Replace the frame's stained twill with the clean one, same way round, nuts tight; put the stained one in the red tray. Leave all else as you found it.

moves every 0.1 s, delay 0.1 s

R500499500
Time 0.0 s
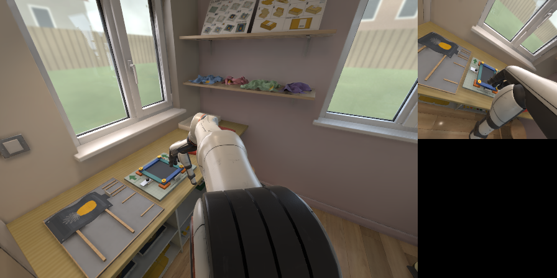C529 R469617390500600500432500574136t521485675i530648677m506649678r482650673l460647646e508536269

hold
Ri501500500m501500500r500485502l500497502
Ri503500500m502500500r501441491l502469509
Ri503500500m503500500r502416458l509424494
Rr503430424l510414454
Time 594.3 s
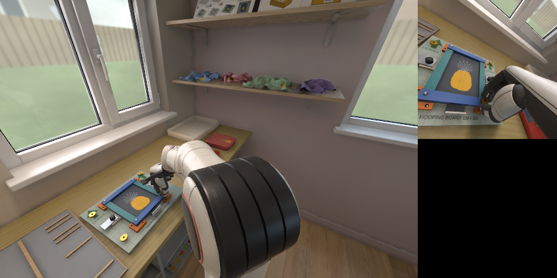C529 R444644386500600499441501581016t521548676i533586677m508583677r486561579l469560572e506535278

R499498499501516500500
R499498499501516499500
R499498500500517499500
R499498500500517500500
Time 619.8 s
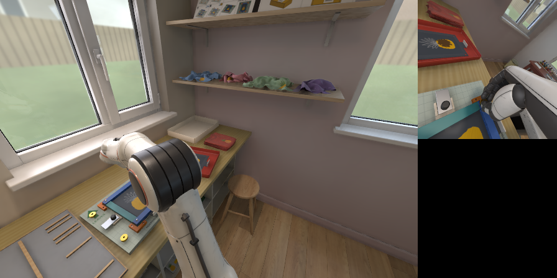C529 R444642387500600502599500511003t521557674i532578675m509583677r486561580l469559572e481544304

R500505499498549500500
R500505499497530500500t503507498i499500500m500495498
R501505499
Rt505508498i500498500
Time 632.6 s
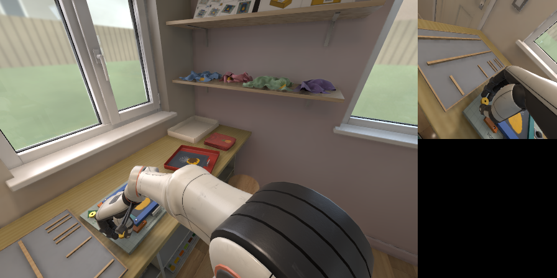C529 R419643337500600500401500511017t522547676i533585678m509585678r486557589l470556580e514536268

R502489507499485500500r499501496l500501497
R504494511499486499500r499501496l500501497
R505497514499486499500
R506499516499486500500r500501496l500501497
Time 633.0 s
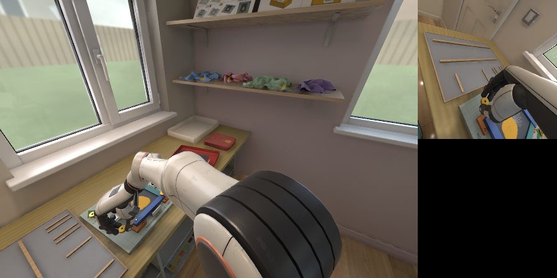C529 R420639340500600500400500491017t522547676i533585678m509585677r486557584l470558576e510535272

R506500517500486500500
R506501517500486500500
R506500517499485499500r500502499l500501498
R506500516499486499500
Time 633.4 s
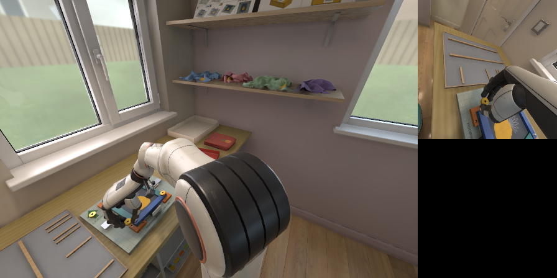C529 R423639348500600500406500467017t522547676i533585678m509585677r486558581l469559573e502536285

R505500514500488500500
R504500511500491500500r499502499
hold
R501499501500499499500
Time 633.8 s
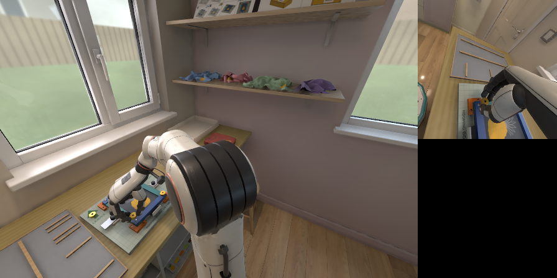C529 R424639353500600500412499452017t522547676i533585678m509585677r486560580l469560572e499537291

hold
hold
hold
R502501499
R503503498
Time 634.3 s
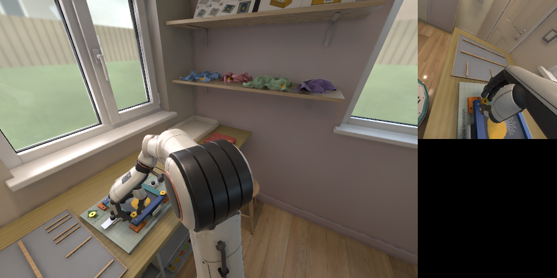C529 R424639353500600500413500451017t522547676i533585678m509585677r486561579l469560572e498537291

R504503497
R504503497
R504502498
R503503498
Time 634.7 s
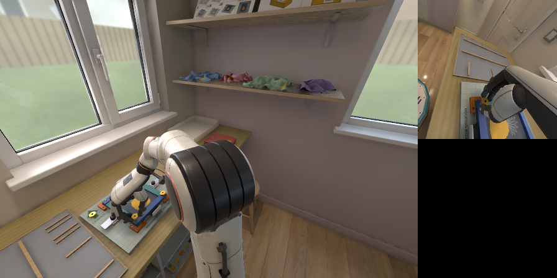C529 R426640352500600500413500451017t522547676i533585678m509585677r486561579l469560572e499537291

R502503498
R501504499
R501504500
R501504500
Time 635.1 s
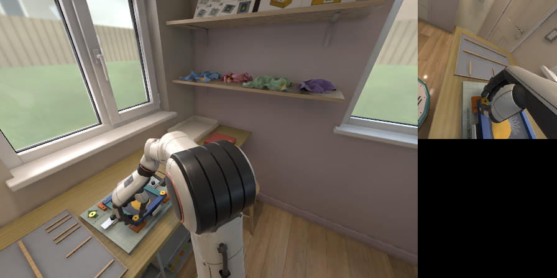C529 R426642352500600500413500452017t522547676i533585678m509585677r486561579l469560572e499537291

R501503500
R501499500
hold
hold
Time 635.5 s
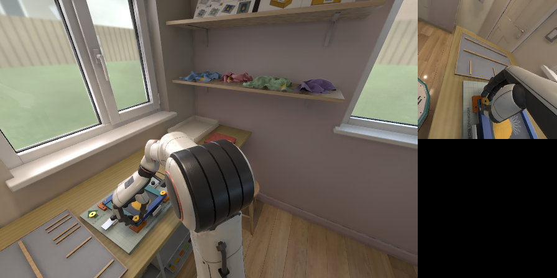C529 R427643352500600500413500452017t522547676i533585678m509585678r486561579l469560572e499537291

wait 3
R501500499t499509497i500496499
R501500498500502501500
R501500498500519501500
R501500499501537500500
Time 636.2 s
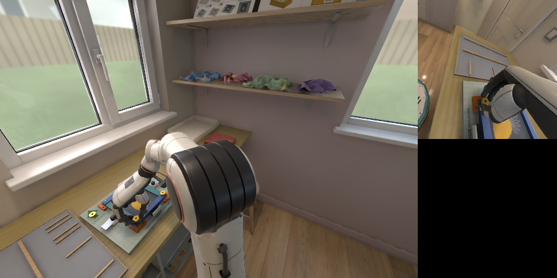C529 R427643352500600499410500456017t521547676i534584678m509585678r486561579l469560572e499537290

R501499499501541500500
R501499500501536501500
R501499500501532501500t502509498m499494498
R501499500502529500500
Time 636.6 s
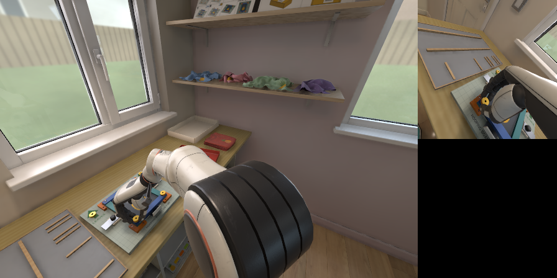C529 R426643352500600499401500511017t520547676i534584678m509586678r486561579l469560572e507535276

R501499499502523500500
R501499499501519500500
R501500500501517500500
R500500500501516500500
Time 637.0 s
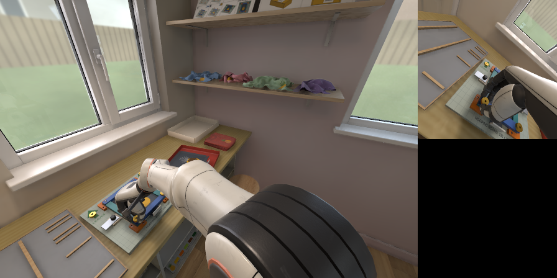C529 R427643352500600499410500544017t521548676i534585678m508586678r486561579l469560572e514536267

R500499500501516500500
R500499499501515500500
R500499499501510500500
hold
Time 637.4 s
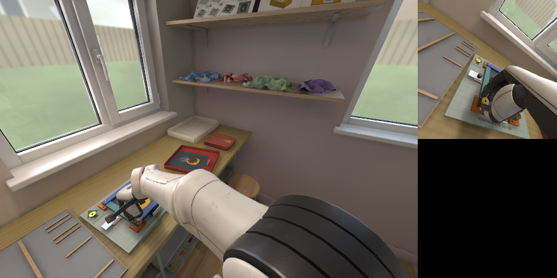C529 R426643352500600500424500565017t521547676i534585678m508586678r486561579l469560572e518537264

hold
hold
hold
R500500500500507500500t501511497i498495498m500492497
R500500500500514500500t502513496i498493498m500491496
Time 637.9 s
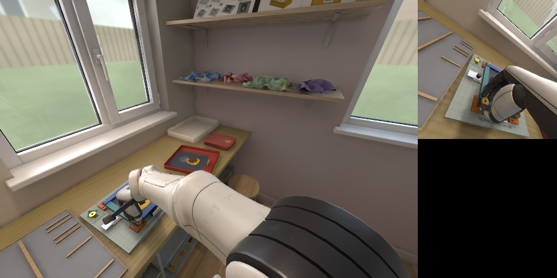C529 R426643352500600500425500566017t521547676i534585678m508586678r486561579l469560572e518537264

R500500500500516500500
R500500500500516499500
R500500499500516499500
R500500499500517500500
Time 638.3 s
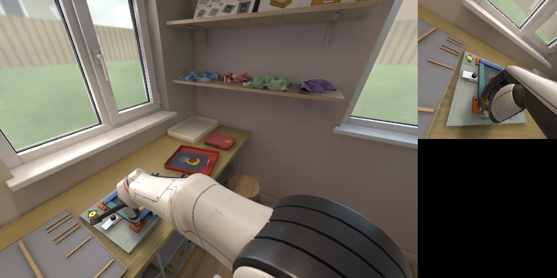C529 R426643352500600500440500580016t521548676i533584678m509585678r486561579l469560572e519537265

R501500500500517500500
R501500500500517499500
R500500500500523499500
R500500500500530499500
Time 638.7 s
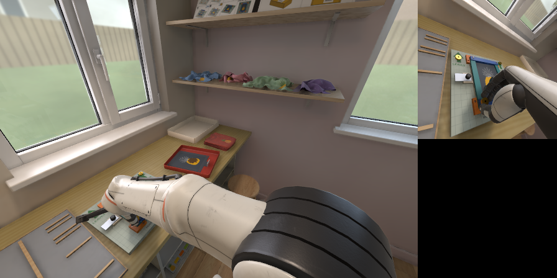C529 R426643352500600500467500594016t522548676i533585678m509585678r486561579l469560572e518536268

R501500500500535499500
R501500500500542499500
R501500500500547499500
R500500500500549498500
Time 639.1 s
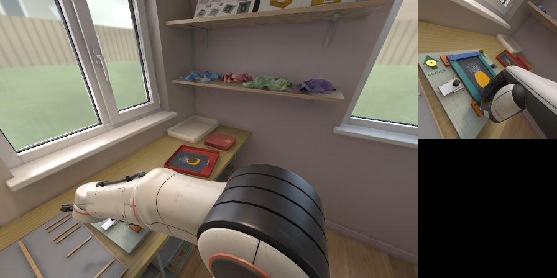C529 R426643352499600501525500597016t522548676i534585678m509585678r486561579l469560572e505535277

R500500500499549498500
R501501500499549499500
R501501500499550499500
R501500499498550499500
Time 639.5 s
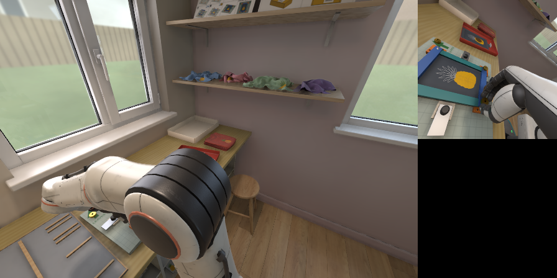C529 R426643352499600501579499562016t522547676i533584678m509585677r486561579l469560572e489538285

R502500499498550500500t500513497m500493497
R502501500499549500500
R502501500499549500500
R502500499498549501500
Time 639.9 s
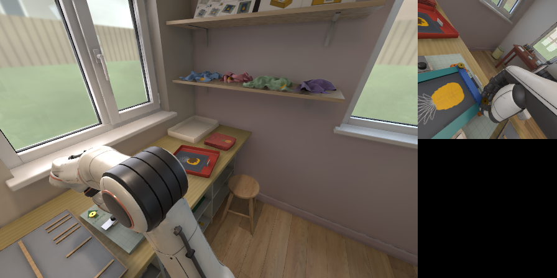C529 R426643352501600502598500481016t521547676i533584678m509585677r486561579l469560572e473546300

R502500499498546501500
R501500499498529501500
Rt501515495i499495498
R501500499499501501500
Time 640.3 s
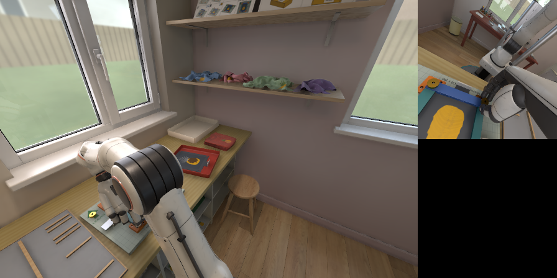C529 R426643352501600500574500433016t521546676i533583678m509584677r486561579l469560572e472548306

hold
R501499500500500500500
hold
hold
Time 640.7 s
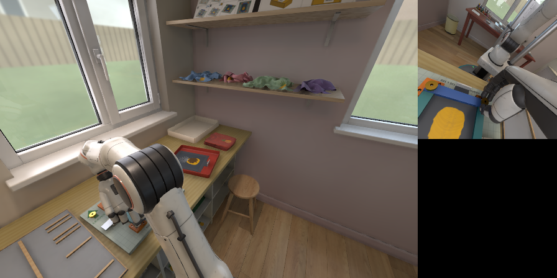C529 R426643352501600501574499433016t521547676i533584677m509585677r486561579l469560572e472548306

hold
Rt501512497i499495499m500494498
R501499499t500505499i500498500m500497499
R501499498499499501500t500499500i500501500m500501500
Rt500499500
Rt500499500i500502500m500502500
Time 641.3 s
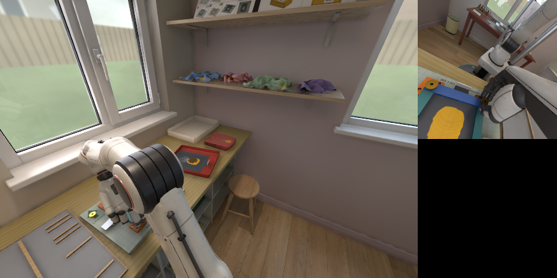C529 R426643352500600500575500434020t521544676i534585678m509586678r486561579l469560572e473548306

Rt500499500i500502500m500503500
Rt500496500i500505500m500505500r501500501l500500501
Rt500492500i500509500m500508500r501499502l499499502
Rm500507500r501497509l500497507
Rt500497500r500498506l501495507
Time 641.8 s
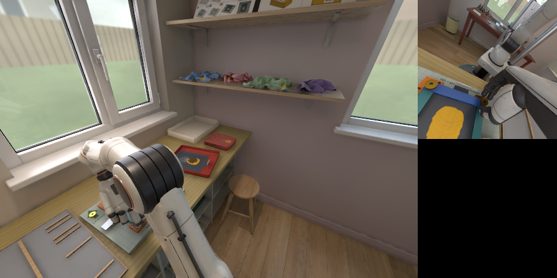C529 R426643352500600499575499434033t521539676i534592678m509593678r487560581l468559573e472548306

Rr500496506l502498507
Rr499498505l501501504
R501500500l501501504
R501500500500496500500
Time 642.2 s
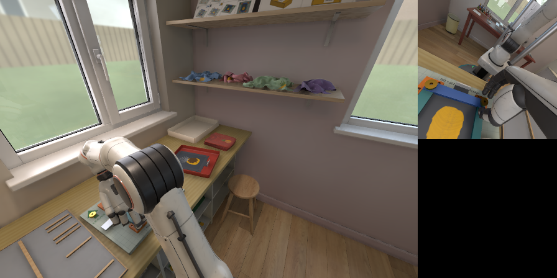C529 R426643352500600499575500434037t521537676i534595678m509596678r486556590l469556582e472548306

R501500500500489500500r500501502
R501500499500473500500r500501502l500499501
R501499499500458500500
R500499499500450500500
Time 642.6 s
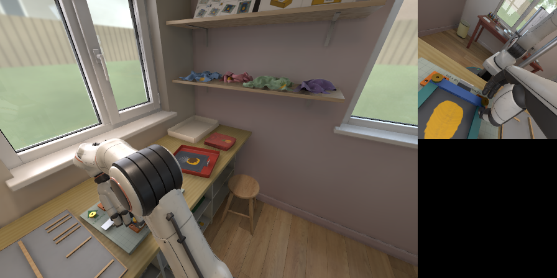C529 R426643352500600499591500459037t521537676i534595678m509596678r486557593l469556584e473546301

R500499499501448500500r500500501
R501498500501448500500
R501498499501447500500
R501498499500447500500
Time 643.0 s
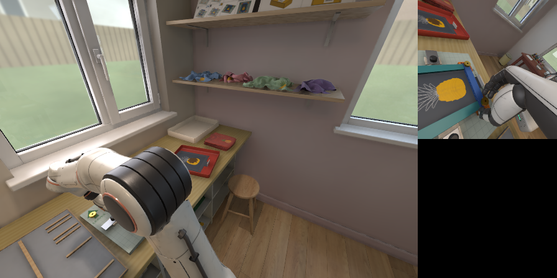C529 R426643352500600499594500535037t521537676i534595678m509596678r486557594l469555584e483540289

R501498499500447500500l501500500
R501498500501448501500
R501499499501449501500
R501499498500450501500
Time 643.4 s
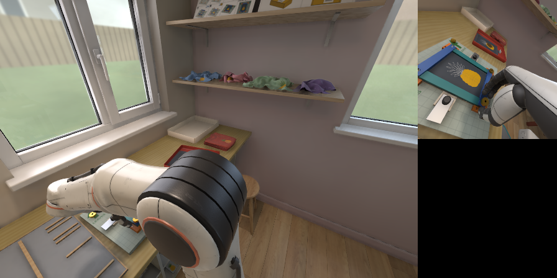C529 R426643352501600499548500588037t521537676i534595678m509596678r486557594l470555584e498536280

R501499499500451502500
R502498500501459502500
R502498500501471502500
R501499500500478502500
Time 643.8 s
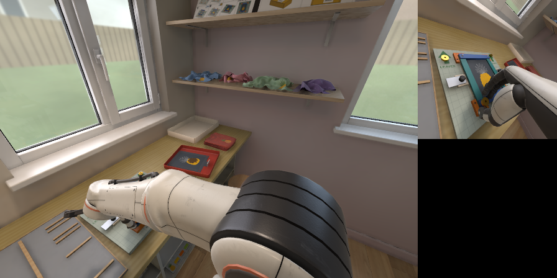C529 R426643352501600500479501598037t521537676i534595678m509596678r486557594l470555584e516536270

R501499500500480501500
R501499500500480501500
R501499501500482501500
R501499502500484502500
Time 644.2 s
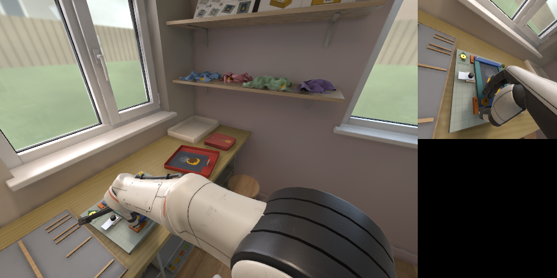C529 R426643351501600500448501586037t521537676i534595678m509596678r486557594l470555584e519537266

R501499501500484501500
R501499501500485501500
R501499501500485501500
R501500501499485501500
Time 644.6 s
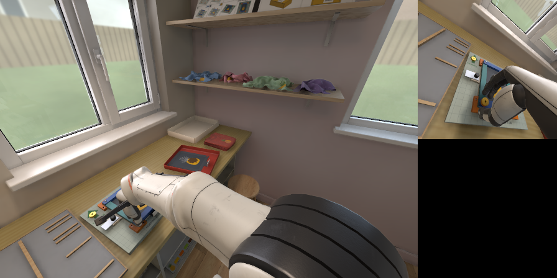C529 R426643352501600501427500568037t521537676i534595678m509596678r486557594l470555584e518537264

R501500501499484500500
R501500500500483500500
R501500500500481501500
R500500500499480501500
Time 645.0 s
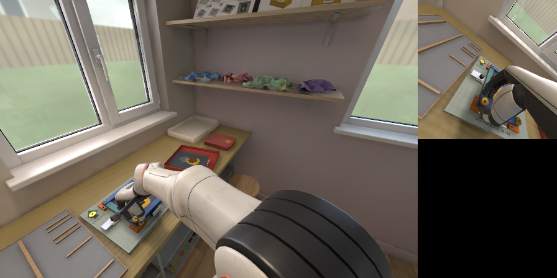C529 R426643352501600501412500547037t521537676i534595678m509596678r486557594l470555584e514536267

R500499501499480500500
R501500501499480500500
R501500500499475500500
R501500500499468500500
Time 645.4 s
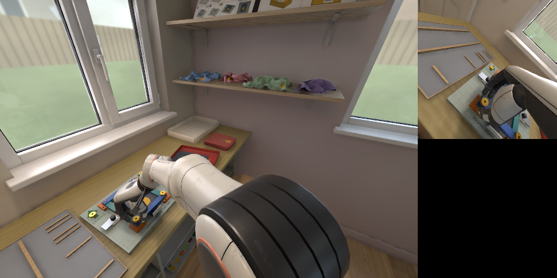C529 R426643352500600501402500522037t521537676i534595678m509596678r486557594l470555584e510535271

R500500501499464500500
R501501501499458500500
R501501500499453500500
R501501500499450499500
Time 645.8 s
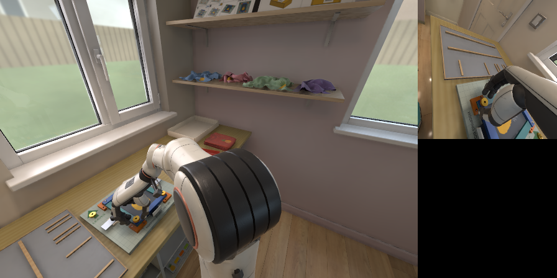C529 R426643352499600501409500459037t521537676i534595678m509596678r486557594l470555584e499537290

R501501500499449498500
R501501500498466498500
R501501500498487498500
hold
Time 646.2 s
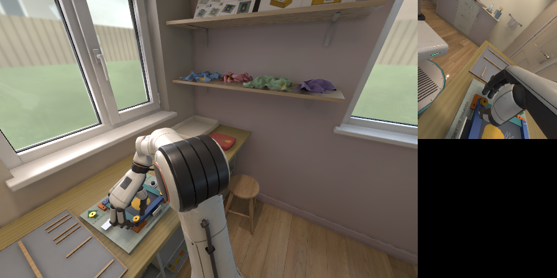C529 R426643352499600500447500415037t521537676i534595678m509596678r486557594l470555584e491541302

hold
hold
R501499500500500500500
Rt500504500i500496500m500496500
R501500500t500509500i500491500m500490500
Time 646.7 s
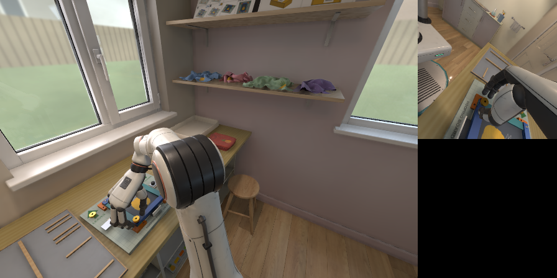C529 R426643352500600500447500415037t521537676i534595678m509595678r486557594l470555584e491541302

Rt500511500i500489500m500488500
Rt500503500i500497500m500498500
Rt500504499i499499499m500500499r500500498l500500499
Rt501510496i499497498m500498497r500500496l500501497
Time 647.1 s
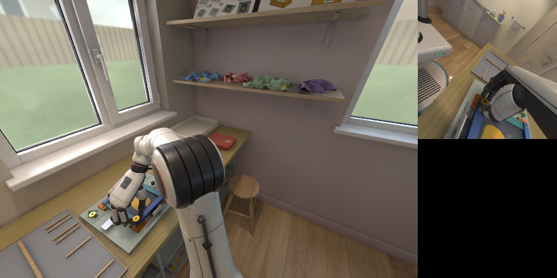C529 R426643352500600500447500415020t521545677i534586678m509586678r486557594l470555584e491541303

Rt502517495i499493498m499493497r500500496l501501496
Rt501515495i499494498r500500496l501501496
Rt501515496i499493498r500500496l501501496
Rt501515496i499493498m500495499r500500496
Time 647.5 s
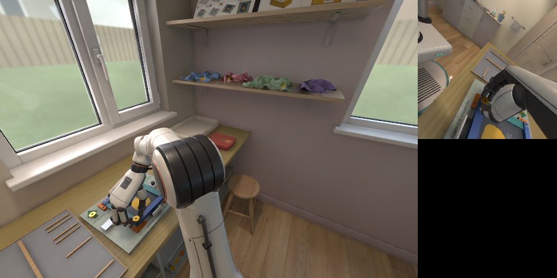C529 R426643352500600500447500415017t522547676i533586677m508585676r486557590l470556580e491541303

Rr500501496l500501497
Ri499493498m500495498r500501496l500501497
R500499499500508500500t501516495r500501496l500501497
R500499499500529500500
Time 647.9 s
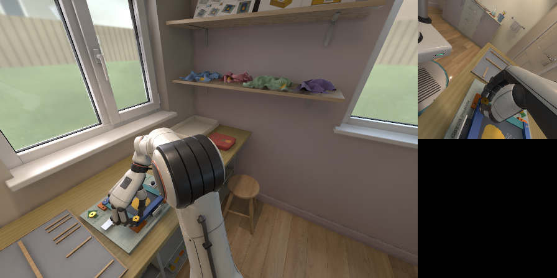C529 R426643352500600500446500416017t522547676i533585677m509584676r486558584l470558576e491541302

R500499499501546500500r499501497l500501497
R501498498501551501500
R501498498501551501500
R501498499501545501500r500502499
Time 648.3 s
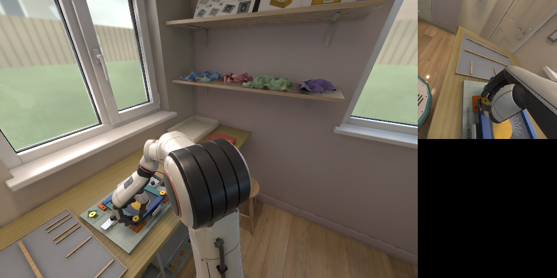C529 R426643352501600499406500466016t520547676i533585677m509585676r486558580l469559573e502536285

R501498499502539501500
R500498499502533501500
R500498499502527501500t504515496m500494498r499502499
R500498499502522500500
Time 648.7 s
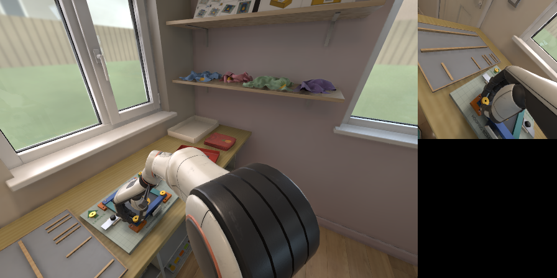C529 R426643352500600499402500522016t520548676i534585677m509585677r486560580l469559572e510535271

R500498499501519500500
R500499499501519500500
R500499500501519500500
R500498500501518500500
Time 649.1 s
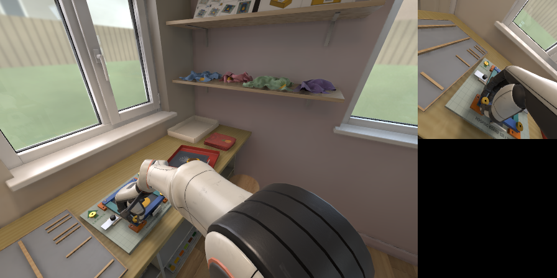C529 R426643352500600499412501547016t521548676i534585677m509585677r485561579l469559572e514536267

R500498499501516500500
R500499499501516500500
R499498500501516500500
R499498500501515500500
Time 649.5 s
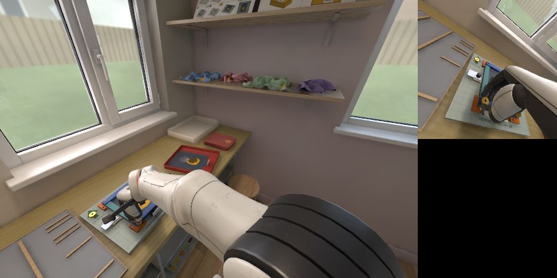C529 R426643352500600500429500570016t521548676i534585677m509585677r485561579l469559572e518537264

R499499499500515500500
R500499499500516499500
R500499500500518499500
R500499500500521499500
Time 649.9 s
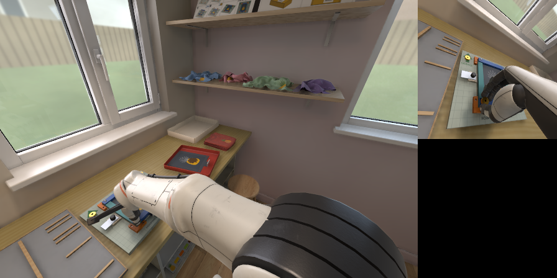C529 R426643352500600500445500583016t521548676i534585677m509585677r485561579l469559572e519537265

R499499500501522499500
R499498500501523500500t504514496i498492498m500493497
R500498500501525500500
R500499500500535499500
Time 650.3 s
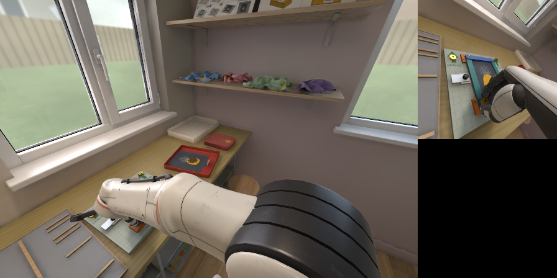C529 R426643352499600500480500598016t522548676i533586678m509585677r485561579l469559572e516536270

R499499501500544499500
R499499501500549499500
R499499500500552499500
R499499500499554499500
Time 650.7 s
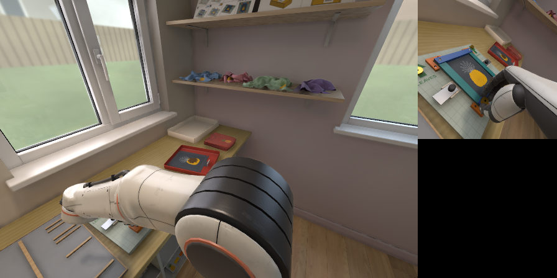C529 R426643352499600501545500589016t522548676i533586678m509585677r485561579l469559572e498536281

R500500500499554499500
R501500501499554499500
R500500501499553499500
R501499500498554499500
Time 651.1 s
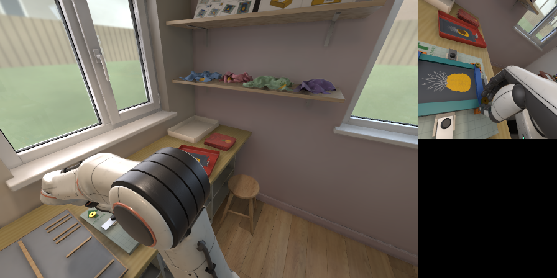C529 R426643352499600501593500538016t522547676i533586678m509584677r485561579l469559572e482540289

R501499500498554500500
R501499500499553500500
R502499500499551500500
R502499500499533501500
